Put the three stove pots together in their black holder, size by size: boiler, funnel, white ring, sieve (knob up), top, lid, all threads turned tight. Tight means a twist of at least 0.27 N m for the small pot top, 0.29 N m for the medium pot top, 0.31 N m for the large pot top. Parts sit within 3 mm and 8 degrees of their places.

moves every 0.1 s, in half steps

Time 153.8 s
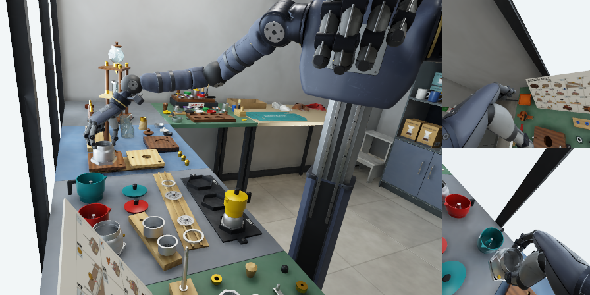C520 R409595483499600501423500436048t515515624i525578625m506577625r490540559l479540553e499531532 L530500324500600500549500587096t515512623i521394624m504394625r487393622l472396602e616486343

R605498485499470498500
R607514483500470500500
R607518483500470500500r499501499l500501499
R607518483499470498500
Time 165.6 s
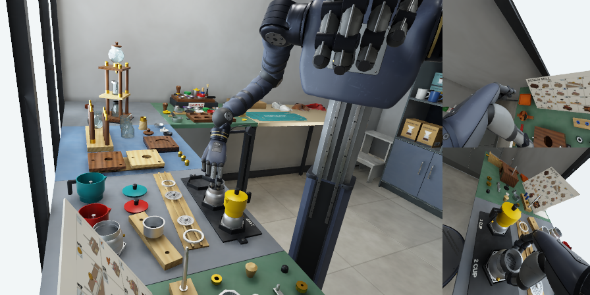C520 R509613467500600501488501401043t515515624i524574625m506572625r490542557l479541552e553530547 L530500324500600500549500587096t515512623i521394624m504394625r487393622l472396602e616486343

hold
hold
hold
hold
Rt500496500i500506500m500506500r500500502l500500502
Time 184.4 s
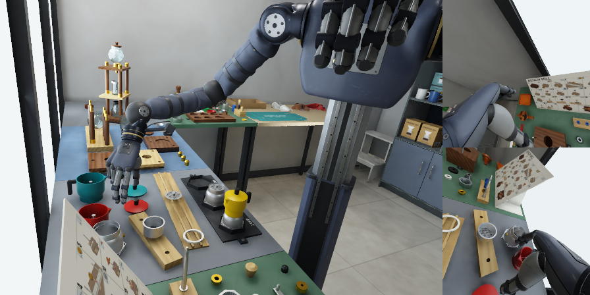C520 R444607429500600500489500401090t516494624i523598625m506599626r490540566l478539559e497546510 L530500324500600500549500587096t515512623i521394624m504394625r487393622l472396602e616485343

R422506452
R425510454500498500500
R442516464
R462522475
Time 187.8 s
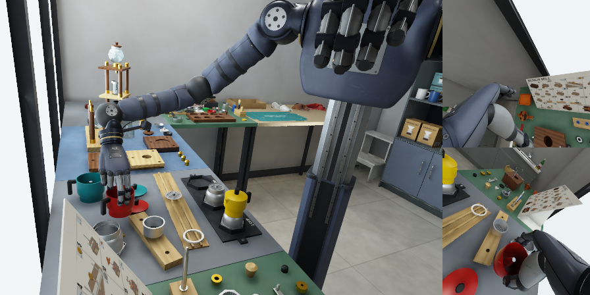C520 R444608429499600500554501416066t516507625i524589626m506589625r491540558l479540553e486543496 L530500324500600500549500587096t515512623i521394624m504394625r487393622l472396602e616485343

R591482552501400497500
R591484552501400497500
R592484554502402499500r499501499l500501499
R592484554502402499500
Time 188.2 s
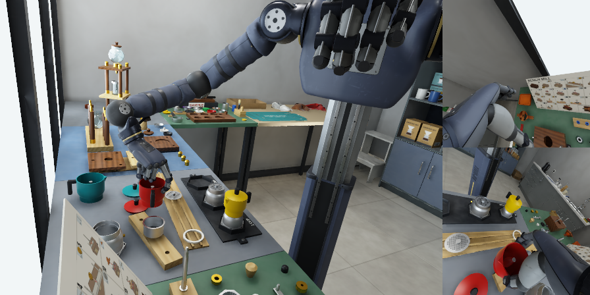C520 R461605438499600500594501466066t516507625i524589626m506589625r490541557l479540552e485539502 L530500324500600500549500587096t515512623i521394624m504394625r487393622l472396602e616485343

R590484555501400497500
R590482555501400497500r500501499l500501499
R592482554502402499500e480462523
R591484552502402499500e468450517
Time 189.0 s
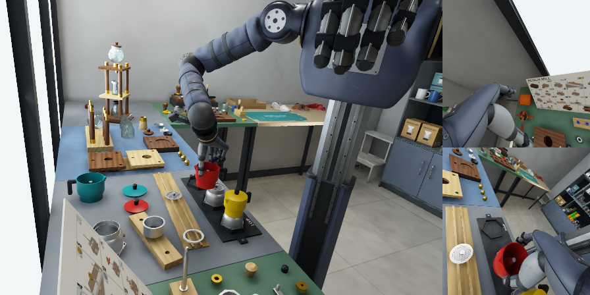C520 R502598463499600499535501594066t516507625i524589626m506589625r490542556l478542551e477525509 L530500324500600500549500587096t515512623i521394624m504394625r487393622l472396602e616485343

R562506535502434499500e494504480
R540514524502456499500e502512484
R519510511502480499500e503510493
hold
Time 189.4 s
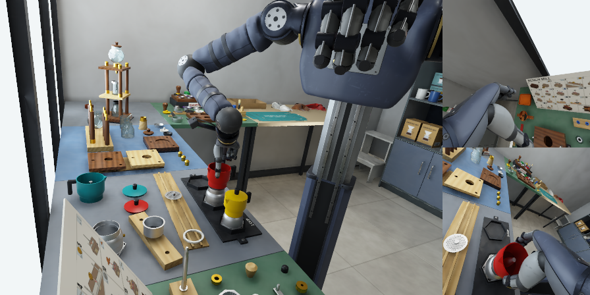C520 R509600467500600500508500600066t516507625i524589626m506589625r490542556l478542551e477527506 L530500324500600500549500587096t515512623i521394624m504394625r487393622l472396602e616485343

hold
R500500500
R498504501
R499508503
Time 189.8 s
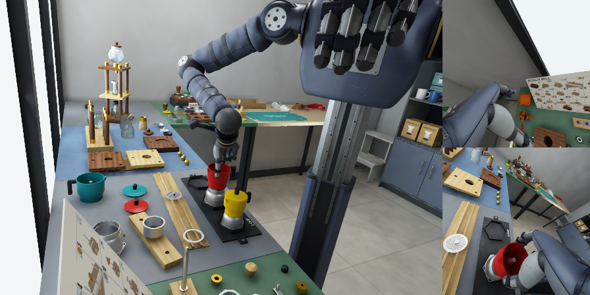C520 R509600467500600500509500600066t516507625i524589626m506589625r490542556l478542551e477527506 L530500324500600500549500587096t515512623i521394624m504394625r487393622l472396602e616486343

R499510503
R500510500
R500510500
R500510500
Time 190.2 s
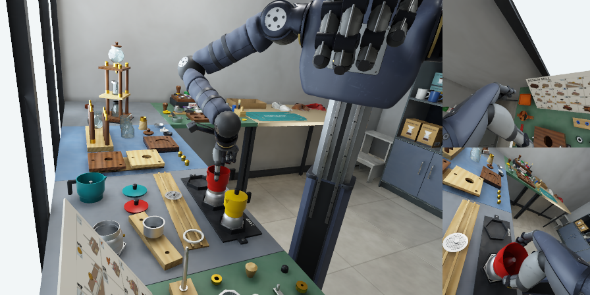C520 R509603468500600500509500600066t516507625i524588626m506589625r490542556l478542551e477527506 L530500324500600500549500587096t515512623i521394624m504394625r487393622l472396602e616486343

R500510500500498500500
R501510502
R501506502
R500498500
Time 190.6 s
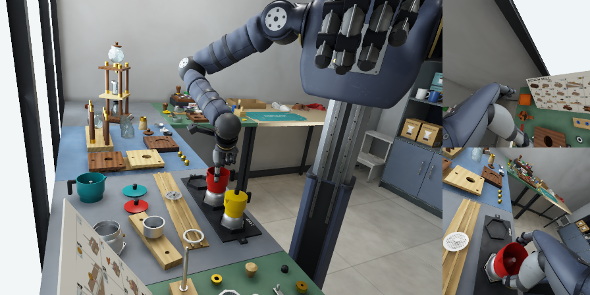C520 R509604468500600500508500600066t516507625i524588625m506589625r490542556l478542551e477528506 L530500324500600500549500587096t515512623i521394624m504394625r487393622l472396602e616485343

hold
hold
hold
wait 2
Re506506506
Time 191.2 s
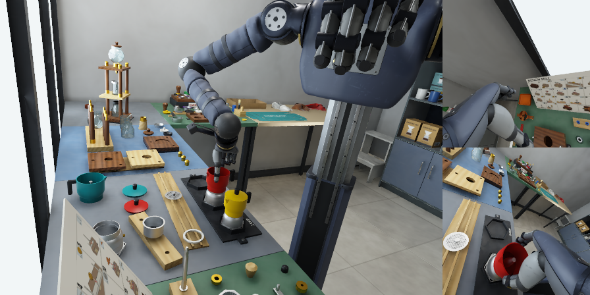C520 R509604468500600500508500600066t516507625i524588625m506589625r490542556l478542551e477528506 L530500324500600500549500587096t515512623i521394624m504394625r487393622l472396602e616486343

Re517516515
Re526522521
Re532524522
Re534526523
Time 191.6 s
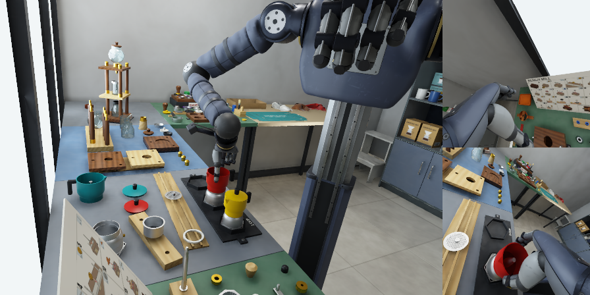C520 R509604468500600500508500600066t516507625i524588625m506589625r490542556l478542551e482532510 L530500324500600500549500587096t515512623i521394624m504394625r487393622l472396602e616485343

Re536528521
R501500502500518500500
R501500502500558500500e485478510
R501500502500592500500e463448513
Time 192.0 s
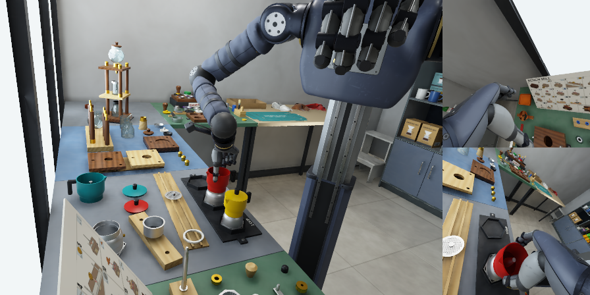C520 R509604468500600500527500596066t516507625i524588625m507589625r490542556l478542551e485533513 L530500324500600500549500587096t515512623i521394624m504394625r487393622l472396602e616486343

R499500503500608500500
R501500502499610498500
R503500501499606498500e508452555
R504500502500606500500t504541491i497477498m500479497r500501500
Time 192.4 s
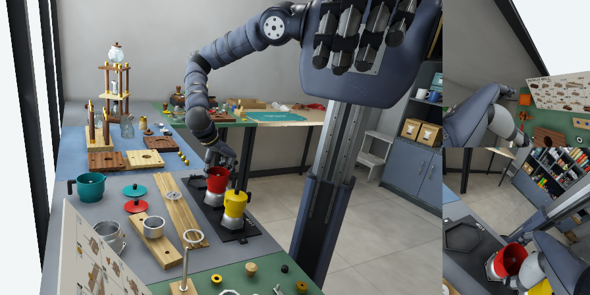C520 R509604468500600500588500548066t515507624i524588625m507589625r490542556l478542551e483522522 L530500324500600500549500587096t515512623i521394624m504394625r487393622l472396602e616485343

R504500502500608500500
R503500501499608498500e529448565
R502500499499608498500
R503500501500608500500
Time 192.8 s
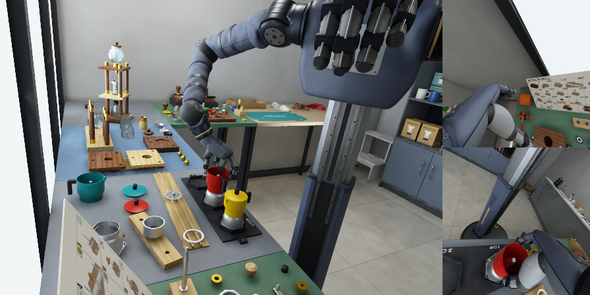C520 R509604468500600500595500470066t516507624i524588626m507588625r490543556l478542551e489512536 L530501324500600500549500587096t515512623i521394624m504394625r487393622l472396602e616486343

R503500501498604501500
R501500502498600501500
R502500499500602500500e632514560
R502500499500606500500e669534548
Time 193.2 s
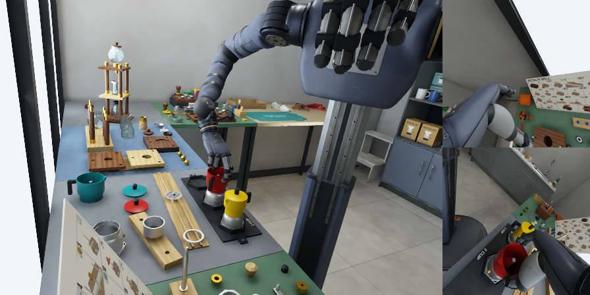C520 R510604468501600500547500412066t516507624i524588626m507589625r490543556l478542551e513512550 L530500324500600500549500587096t515512623i521394624m504394625r487393622l472396602e616486343

R502500499499602503500e693548525
R503500501501594502500
R500500500500566500500
R500500500500530500500
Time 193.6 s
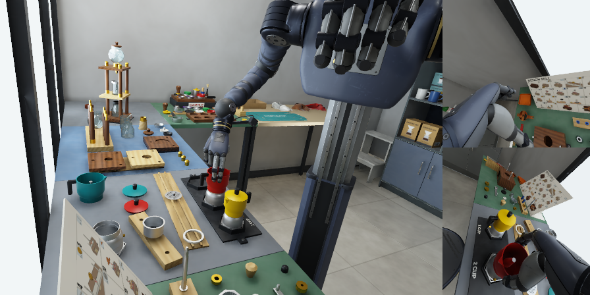C520 R510604468500600500486500401066t516507624i524588626m507589625r490543556l478542551e550522552 L530500324500600500549500587096t515512623i521394624m504394625r487393622l472396602e616486343

hold
hold
hold
Rt503539492i497479498m500481497
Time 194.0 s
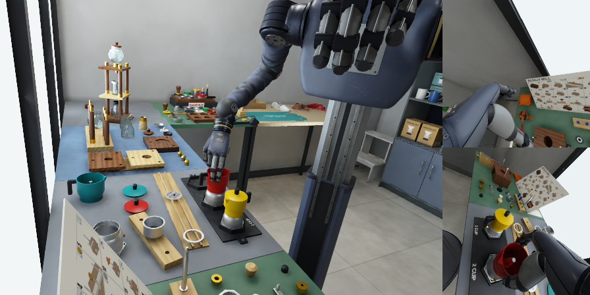C520 R509604468500600500480500402066t516507624i524588626m507589625r490543556l478542551e552522551 L530500324500600500549500587096t515512623i521394624m504394625r487393622l472396602e616486343

Rt501519499i498490500m500491499
Rt500499500i501500500m500500501
Rt500498500i500502500m500501500
Rt500498500i500503500m500503500
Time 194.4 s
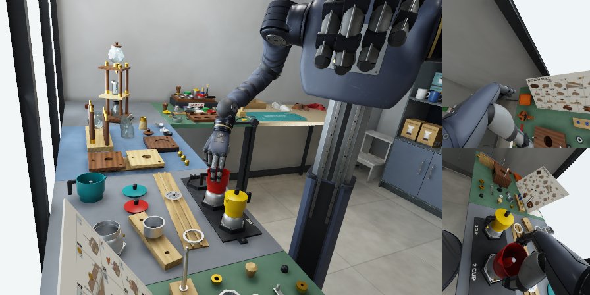C520 R510604468500600500480500402069t516505625i524589625m506590626r490543556l478542551e552522551 L530500324500600500549500587096t515512623i521394624m504394625r487393622l472396602e616486343

Rt500497499i500503500m500504499
Rt500490499i500508500m500509500r500499502l500499502
Rt499491500i500509500m500509500r500497504l501498503
Rt499494500i500506500m500504500r500498507l501498506
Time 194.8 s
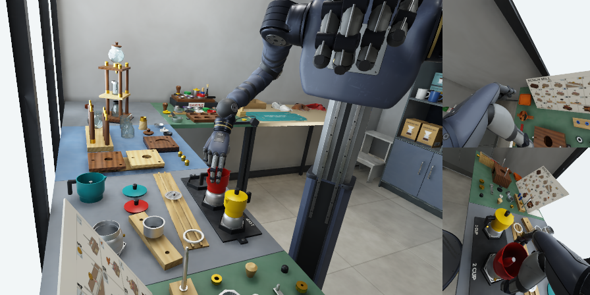C520 R510604468500600500480500402087t516496624i524598626m507598626r490542558l478541553e552522551 L530500324500600500549500587096t515512623i521394624m504394625r487393622l472396602e616486343

Ri499500500m500499500l500499503
Rt499501500r500500504
Ri500498500l500500502
Rr500500502
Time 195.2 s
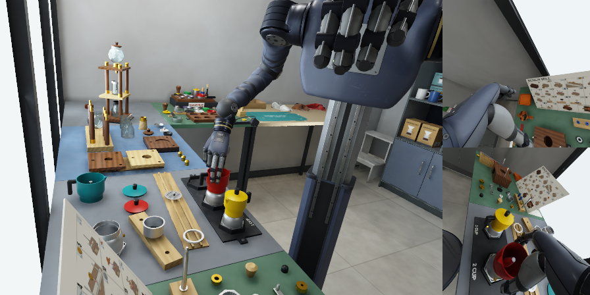C520 R510604468500600500480500402087t515495624i524597626m507598626r490541564l478540557e552522551 L530500324500600500549500587096t515512623i521394624m504394625r487393622l472396602e616486343

R500496500r500500502
R499490498l500500502e506500498
R499480498500472500500e471492507
R500472500500428500500e425492510
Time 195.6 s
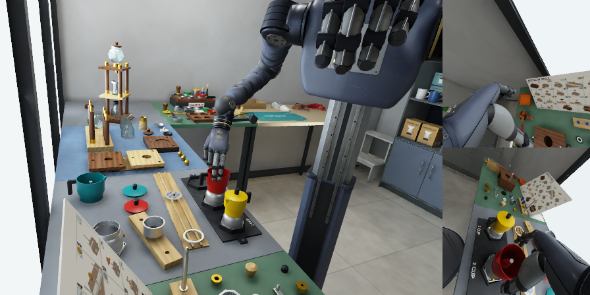C520 R510601468500600500495500400087t515495624i524597626m507598626r490541566l478540559e550521552 L530500324500600500549500587096t515512623i521394624m504394625r487393622l472396602e616485343

R498474501500400500500l500499501e397502502
R497484499499392498500e372500492
R499492498499392498500e350490481
R499496498500392500500e346488464
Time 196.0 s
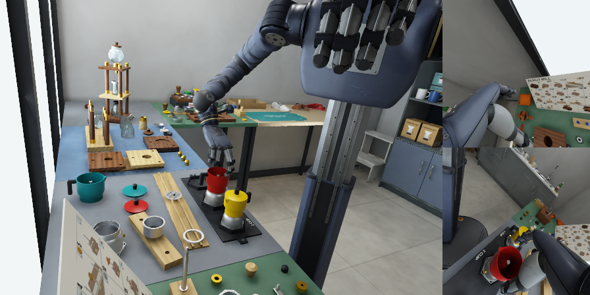C520 R509598468500600500568500427087t515495624i524597626m507598626r490541566l478539560e524520550 L530500324500600500549500587096t515512623i521394624m504394625r487393622l472396602e616485343

R500498500502392499500
R500500500502392499500l501500500
R500500500500392500500
R500500500500392500500e405504419
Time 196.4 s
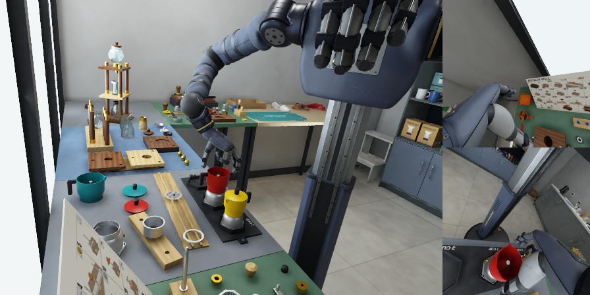C520 R510598468500600500600500500087t515495624i524597626m507598626r490541566l479539560e495518537 L530500324500600500549500587096t515512623i521394624m504394625r487393622l472396602e616486343

R500498500500392500500
R500498500500392500500e458538427
R500500500502394499500
R502500499502394499500
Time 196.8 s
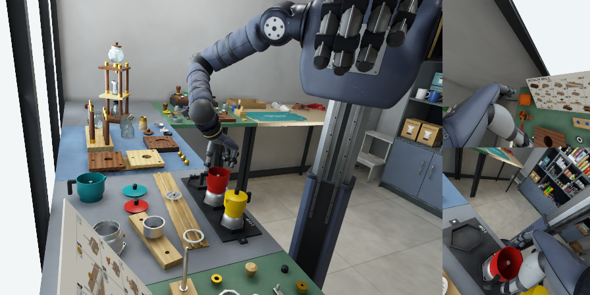C520 R509598468500600500568500573087t515495624i524597626m507598626r490541566l479539560e484525521 L530500324500600500549500587096t515512623i521394624m504394625r487393622l472396602e616486343

R502506499500392500500
R502518499500394500500
R502528499501422502500
R504530499500464500500e500514478
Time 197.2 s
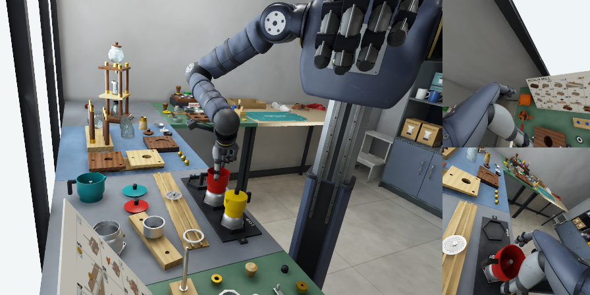C520 R509602468500600500509500600087t515495624i524597626m507598626r490541566l479539560e483532512 L530500324500600500549500587096t515512623i521394624m504394625r487393622l472396602e616486343

R503524501e495502489
hold
hold
hold
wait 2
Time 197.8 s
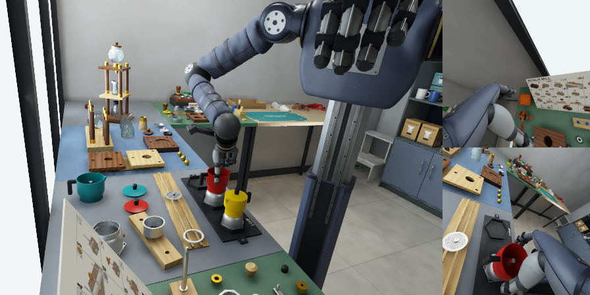C520 R509604468500600500509500600087t515495624i524597626m507598626r490541566l479539560e483532510 L530500324500600500549500587096t515512623i521394624m504394625r487393622l472396602e616486343

R502500499t500506501i500496500m500496500
R501500497t500513501i500489500m500489500e494496492
R501500497t500513500i500489500m500489500e493496493
R500500500500508500500t500510500i500489500m500488500e497496499
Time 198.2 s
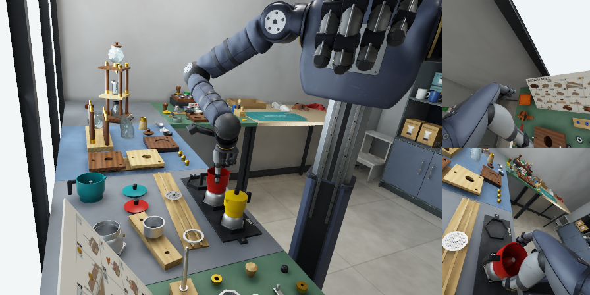C520 R509604468500600500509500600070t515504625i524589626m507590626r490541566l479539560e482532509 L530500324500600500549500587096t515512623i521394624m504394625r487393622l472396602e616486343

R500500500500544500500t500503500i499498500m500498499
R502500499500586500500t502520499i499491500m499491498r500500498l500500498
R500500500500606500500t503536496i498484500m499484497r500500497l500500497
R500500500500608500500t504540494i498481499m499481497l501500497
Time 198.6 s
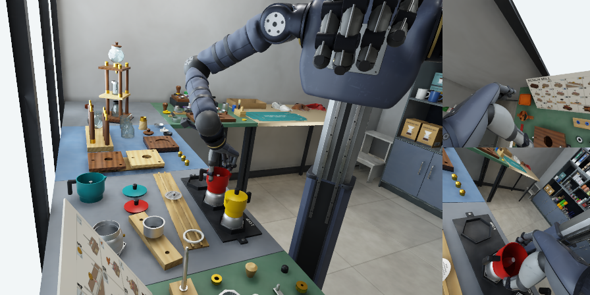C520 R509604467500600500566500575067t514506625i524588626m506588625r490541564l479539558e481527514 L530500324500600500549500587096t515512623i521394624m504394625r487393622l472396602e616486343

R501500502500608500500t504542492i498478498m500478496r500500497l501500497e500444553
R501500502498608501500r500500497
R501500502498606501500m500479496l500500498
R501500502499602498500r499500497l500500498
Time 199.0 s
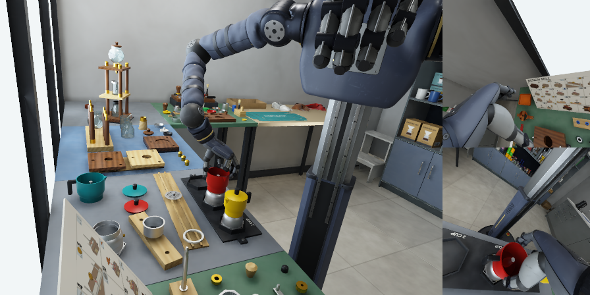C520 R509604467500600500600500504066t514506625i524587626m506587625r491540561l479539555e481514525 L530500324500600500549500587096t515512623i521394624m504394625r487393622l472396602e616485343

R501500502499598498500e507434543
R501500502500596500500m500480496r500501497l500501498
R504500502498588501500
R504500502498578501500e559492559
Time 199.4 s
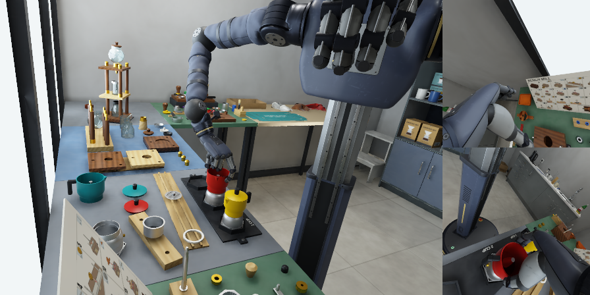C520 R509605467500600500583500445066t514506625i524587626m506587625r490541558l479540553e485503535 L530500324500600500549500587096t515512623i521394624m504394625r487393622l472396602e616486343

R504500502498572501500r499501498l500501499e605526577
R503500501500576500500e656558585
R504500502500584500500e683564572
R504500502498588501500r500502499l500501499e688556547
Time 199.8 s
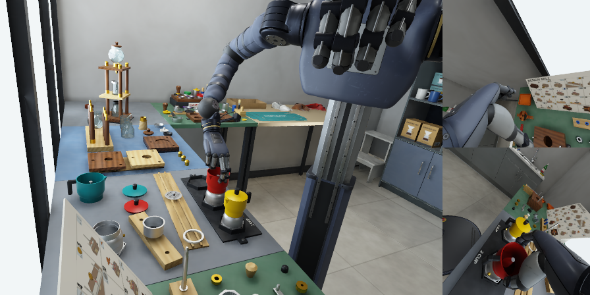C520 R509605468500600500531500405066t514506625i525587626m506587625r490542556l478541552e514512551 L530500324500600500549500587096t515512623i521394624m504394625r487393622l472396602e616486343

R503500501500590500500
R503500501500588500500e697558488
R502500499500560500500
hold
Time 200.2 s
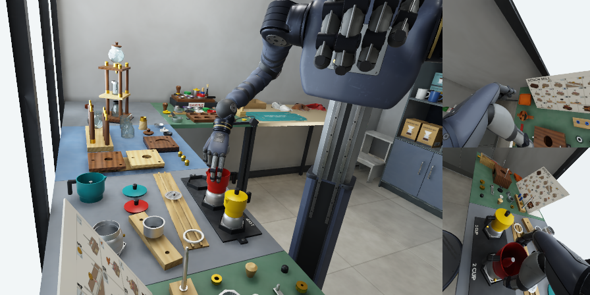C520 R510604468500600500479500402066t514506625i525587626m506587625r490543556l478542551e551522551 L531500324500600500549500587096t515512623i521394624m504394625r487393622l472396602e616486343

hold
R500500500500500500500
hold
hold
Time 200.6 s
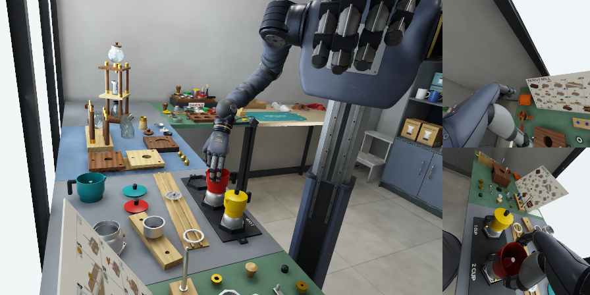C520 R509605468500600500479500402066t514506625i525587626m506587625r490543556l478542551e553523551 L530500324500600500549500587096t515512623i521394624m504394625r487393622l472396602e616486343

Rt504536494i497481498m500483497
Rt502515499i499492500m500493499
R500500500t500499500i500501500m500501500
Rt500498500i501502500m500502500
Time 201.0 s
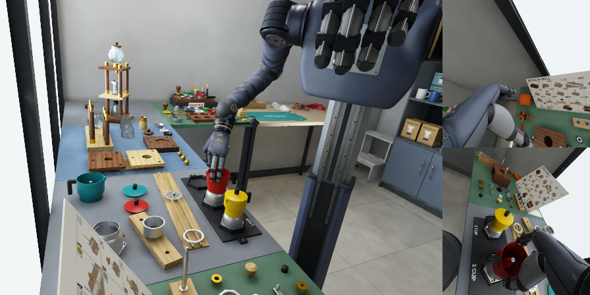C520 R509605468500600500479500402070t514504625i524589626m506589625r490543556l478542551e552523551 L530500324500600500549500587096t515512623i521394624m504394625r487393622l472396602e616486343

Rt500498500i500503500m500503500
Rt500497500i500504500m500504500
Rt501493500i500508500m500508500r500498504l500499503
Ri499506500r500499503
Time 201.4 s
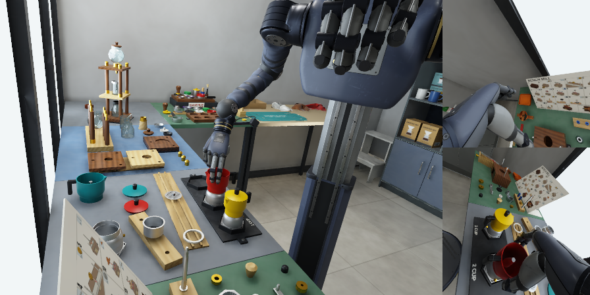C520 R510604468500600500479500402078t514500625i525594626m506593625r490543556l478541551e553523551 L530500324500600500549500587096t515512623i521394624m504394625r487393622l472396602e616486343

Rm500504500r500498507l501498506
Rr500499504
Rr500500504l500500503
Rr500500502l500500502
Rr500500502
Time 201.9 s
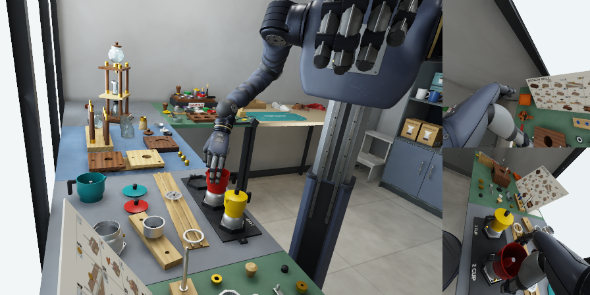C520 R509605468500600500479500402086t515496625i524597626m506597625r490541563l478540557e553523551 L530500324500600500549500587096t515512623i521394624m504394625r487393622l472396602e616486343

R500494500
R500488500500496500500r500500502l501500501
R500478500500464500500r500499501e456486510
R500472500501422502500r500499501e421492508
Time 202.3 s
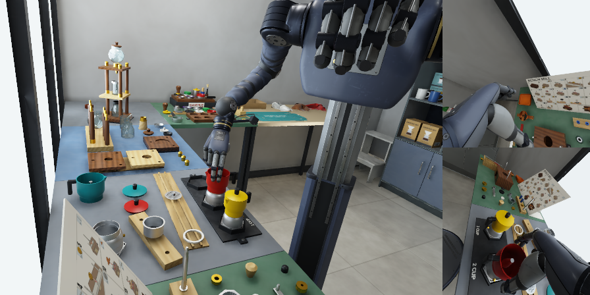C520 R510602468500600500490500401086t515496625i524597626m506597625r490541565l479539559e549521552 L530500324500600500549500587096t515512623i521394624m504394625r487393622l472396602e616486343

R497476499500396500500r500499501e392500500
R497484499499390498500e364496491
R499492498499390498500e347490477
R501498497502392499500e348490460
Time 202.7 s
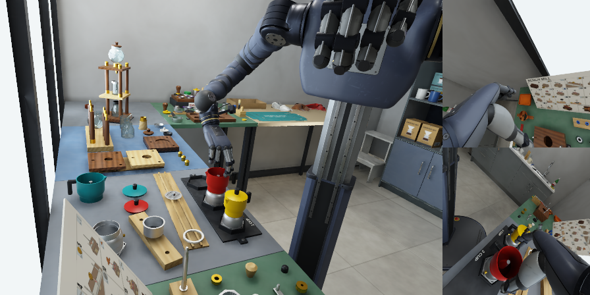C520 R510598468500600499564500423086t515496625i524597626m506597625r490540566l479539559e522520550 L530500324500600500549500587096t515512623i521394624m504394625r487393622l472396602e616486343

R499498498502392499500
R500498500500392500500
R500500500500392500500
R500500500502392499500e409508419
